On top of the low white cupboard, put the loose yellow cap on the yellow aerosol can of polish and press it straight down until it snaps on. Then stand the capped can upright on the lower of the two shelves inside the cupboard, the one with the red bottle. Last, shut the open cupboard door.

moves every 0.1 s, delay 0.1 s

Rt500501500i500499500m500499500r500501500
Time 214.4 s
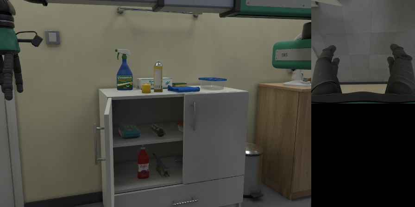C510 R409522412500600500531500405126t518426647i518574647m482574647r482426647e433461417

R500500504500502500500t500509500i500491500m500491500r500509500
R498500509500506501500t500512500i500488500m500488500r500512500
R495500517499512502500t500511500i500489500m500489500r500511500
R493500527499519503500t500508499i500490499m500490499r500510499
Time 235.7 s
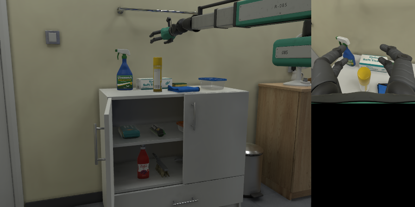C510 R505472661448521583585500553081t519451647i518548647m482548646r482451646e551459589

hold
hold
R500504500e500505500
R500510500e500510500
R500515500e500515500
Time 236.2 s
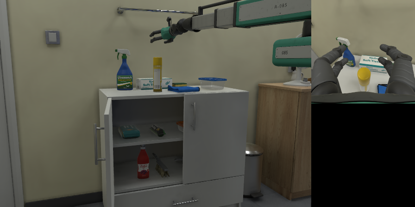C510 R505473661448521583585500553081t519451647i518548647m482548646r482451646e551461589

R500519500e500518500
R500524500e500520500
R500528500e499522501
R500527500e499522500
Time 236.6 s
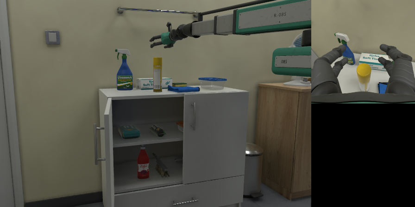C510 R505482661448522583585500553081t519451647i518548647m482548646r482451646e551470589

R500525500e500521500
R500524500e500521500
R500524500e500521500
R500524500e500521500
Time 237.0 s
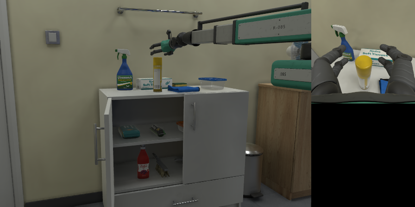C510 R505492661448523582585500553081t519451647i518548647m482548646r482451646e550480589

R500524500e500521500
R500524500e500521500
R500525500e500521500
R500524500e500521500
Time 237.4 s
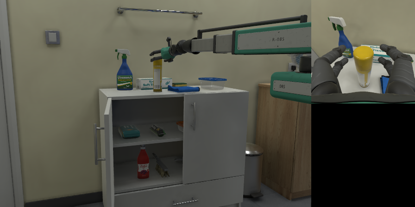C510 R505502661448522582585500553081t519451647i518548647m482548646r482451646e550490589

R500524500e500521500
R500523500e500521500
R500524500e500521500
R500525500e500521500
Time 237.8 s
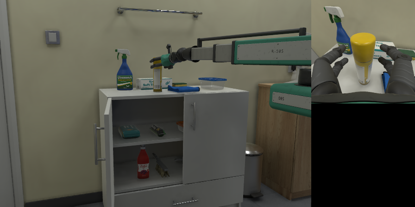C510 R505512661448522582585500553081t519451647i518548647m482548646r482451646e551500589

R500524500e500521500
R500523500e500521500
R500521500e500521499
R500517500e500520499
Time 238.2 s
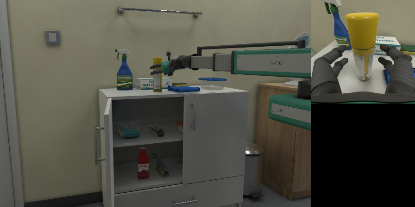C510 R505522661448522583585500553081t519451647i518548647m482548646r482451646e551510589

R500511500e500513499
Re500505500
hold
R500500500
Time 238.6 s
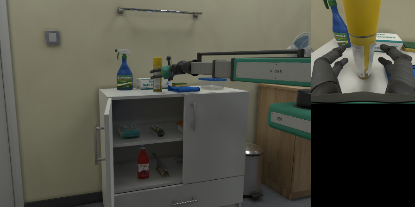C510 R505526661448521583585500553081t519451647i518548647m482548646r482451646e551513589

hold
hold
R499501502t500502500i500499500m500498500r500502500
R498501503t500510500i500491500m500489500r500511500
R498500504t500512500i500489500m500487500r500512500
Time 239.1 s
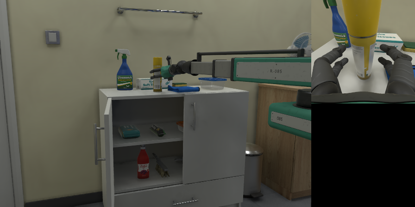C510 R505526662448521583585500553072t519457647i518544647m482543646r482456646e550513590

R498500504i500489500m500488500r500512500
Rt500511499i500488499m500488500r500512500
Rt500507500i500492500m500498500r500507500
R500500500t500505499i500492499m500491499r500508499
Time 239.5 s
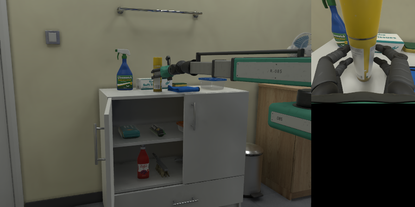C510 R504526663448521583585500553053t519466647i518535647m482535647r482466647e550513591

Rt500514497i500480495m500477494r500521495
Rt500523492i500466488m500464487r500534488
Rt500524492i500466487m500463486r500535487
Ri500467488m500465487
hold
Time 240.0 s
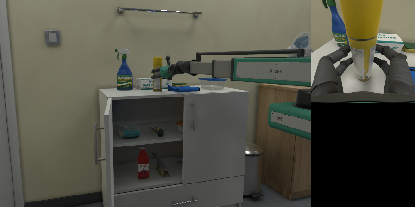C510 R504526663448521583585500553049t519468646i518533646m482533646r482467646e550513591

Rr500534488
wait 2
R500498500501500501500
R501496499502500501500
R501493497503500502500
R499491494504500502500
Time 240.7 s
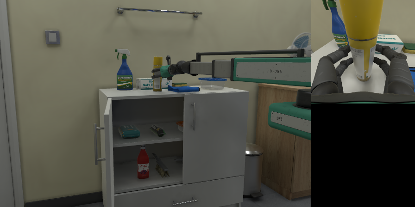C510 R504525663448518583585500553049t519468646i518533646m482533646r482467646e550513590

R495491489504501502500
R490493483503501502500
R484495478502501502500
R479498475501501501500
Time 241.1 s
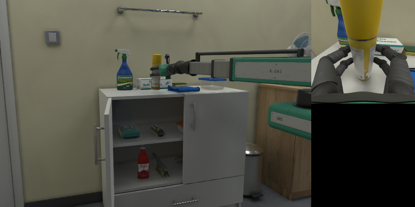C510 R500522656448514584585500552049t519468646i518533646m482533646r482467646e546513583

R478499471501502500500
R476499466501502500500
R475499463500502501500
R475499462500502501500
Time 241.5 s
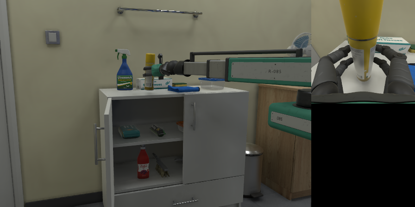C510 R489521641451513586587500550049t519468646i518533646m482533646r482467646e536513570

R477500461500502500500
R479500460500502500500
R479500460
R481500459500501500500
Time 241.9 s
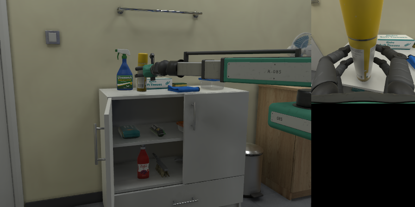C510 R480521624453513587588500547049t519468646i518533646m482533646r482467646e527513553

R484500460500502500500
R486500459500502500500
R488500462500502500500
R489500466
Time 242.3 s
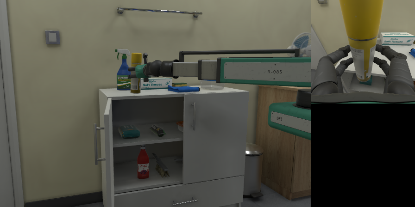C510 R473521606456513589590500544049t519468646i518533646m482533646r482467646e521513537

R492500474500501500500
R495500482
R498500490
R499500496
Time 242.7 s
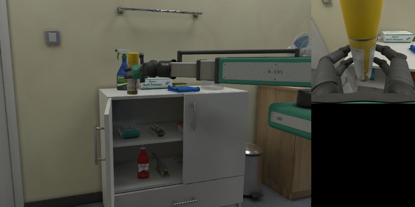C510 R471521597457513589590500544049t519468646i518533646m482533646r482467646e519513529

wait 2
R500501500
R500503500e500504500
R500506500e500508500
R500509500e500510500
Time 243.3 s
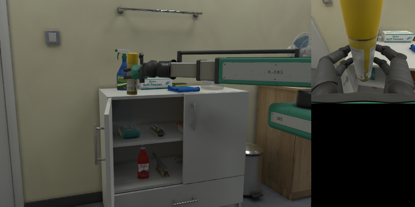C510 R471522597457513589590500544049t519468646i518533646m482533646r482467646e519515529

R500512500e500513500
R500516500e500516500
R500519499e500519500
R501522499e500520500
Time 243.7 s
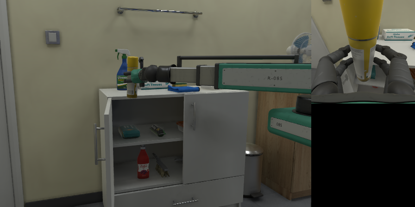C510 R470529597457513589590500544049t519468646i518533646m482533646r482467646e518521529

R501524500e500521500
R500527500e500522501
R500527500e499521501
R500525500e500521500
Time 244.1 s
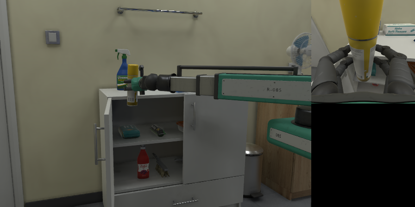C510 R471539597457515589590500544049t519468646i518533646m482533646r482467646e519531529

R500524500e500521500
R500523500e500521500
R500523500e500521500
R500524500e500521500
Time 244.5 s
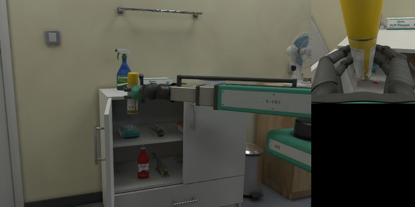C510 R471549597457515589590500544049t519468646i518533646m482533646r482467646e518541529

R500524500e500521500
R501524500e500521500
R501524500e500521500
R500524499e500521500
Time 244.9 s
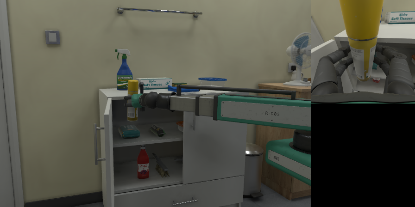C510 R471561597457515589590500544049t519468646i518533646m482533646r482467646e519551529

R500523499e500521500
R500523500e500521500
R500524500e500521500
R500525500e500521500
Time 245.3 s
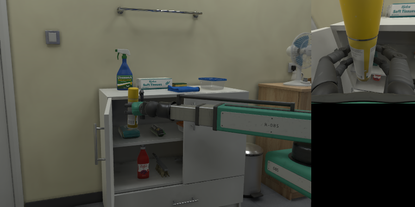C510 R471569597457515589590500544049t519468646i518533646m482533646r482467646e518561529

R500524500e500521500
R500523500e500521500
R500523500e500521500
R500523500e500521500
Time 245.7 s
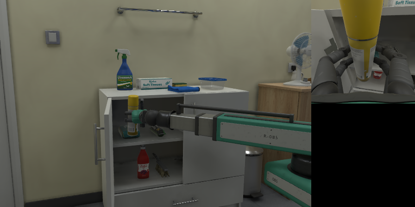C510 R471579597457515589590500544049t519468646i518533646m482533646r482467646e518571529

R500524500e500521500
R500524500e500521500
R501525500e500521500
R501524500e500521500
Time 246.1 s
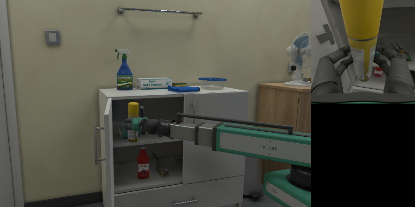C510 R470589597457515589590500544049t519468646i518533646m482533646r482467646e518581529

R500524500e500521500
R500523500e500521500
R500523499e500521500
R500524499e500521500
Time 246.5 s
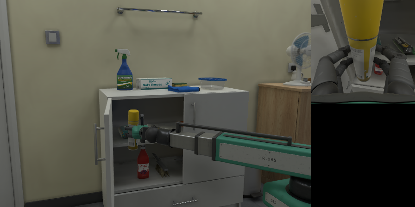C510 R471599597457515589590500544049t519468646i518533646m482533646r482467646e519591529

R500524500e500521500
R500523500e500521500
R500523500e500521500
R500523500e500521500
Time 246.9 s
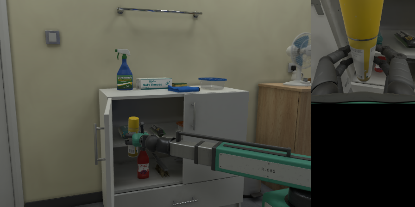C510 R471610597457515589590500544049t519468646i518533646m482533646r482467646e518601529

R500522500e500521500
R500519500e500521500
R500516500e500519500
R500512500e500513500
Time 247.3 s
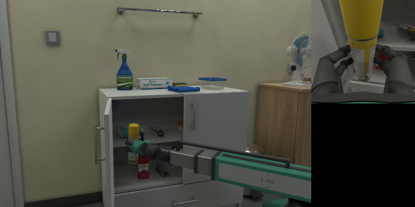C510 R471618597457513589590500544049t519468646i518533646m482533646r482467646e518611529

R500508500e500508500
R500504500e500505500
hold
hold
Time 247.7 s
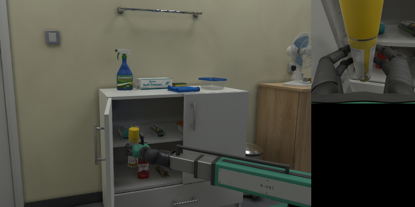C510 R470621597457513589590500544049t519468646i518533646m482533646r482467646e518613529

hold
R501502499
R501507499e501507500
R500513500e500514500
R500519500e499518500
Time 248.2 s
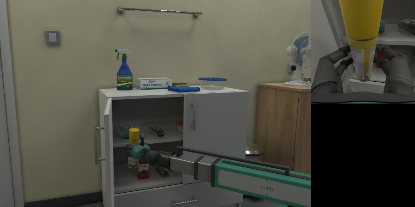C510 R471626597457513589590500544049t519468646i518533646m482533646r482467646e519616529

R500524500e500521500
R500528500e500522501
R500526500e500522501
R500524500e500521500
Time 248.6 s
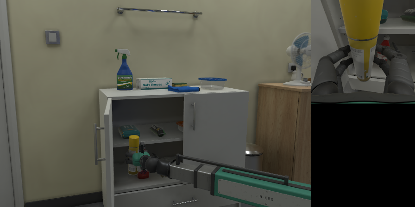C510 R471635597457515589590500544049t519468646i518533646m482533646r482467646e519626529

R500524500e500521500
R500523500e500521500
R500524500e500521500
R500524500e500521500
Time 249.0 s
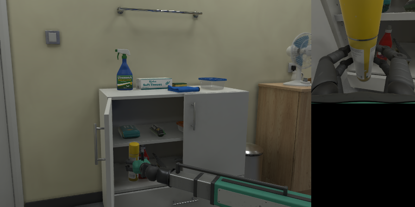C510 R471647597457515589590500544049t519468646i518533646m482533646r482467646e518636529

R500524500e500521500
R500523500e500521500
R500523500e500521500
R500521500e500521500
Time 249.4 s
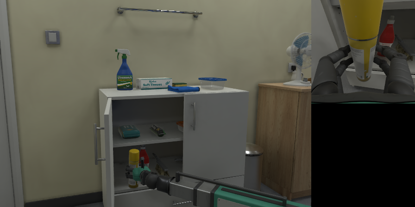C510 R471655597457515589590500544049t519468646i518533646m482533646r482467646e518646529

R500515500e501519499
R500508500e501511499
hold
hold
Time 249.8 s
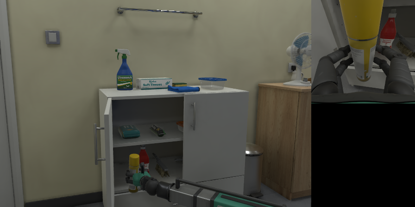C510 R470660597457513589590500544049t519468646i518533646m482533646r482467646e518651529

R498499504
R496500510
R491500518
R487500525
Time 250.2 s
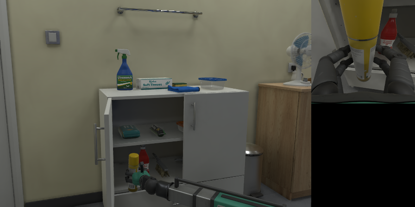C510 R468659601457513589590500544049t519468646i518533646m482533646r482467646e516651533

R484500532
R483500536
R482500538
R482499536
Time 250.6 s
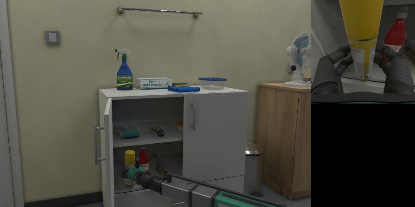C510 R461660617457513589590500544049t519468646i518533646m482533646r482467646e508651548

R484499534
R486500530
R491502525499501500500
R494505518498501499500
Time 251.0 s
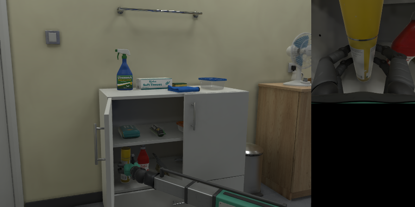C510 R455660631457514589590500543049t519468646i518533646m482533646r482467646e501651560

R495505511498500498500
R495507505497499498500
R498506504497500499500
R499506502497500499500
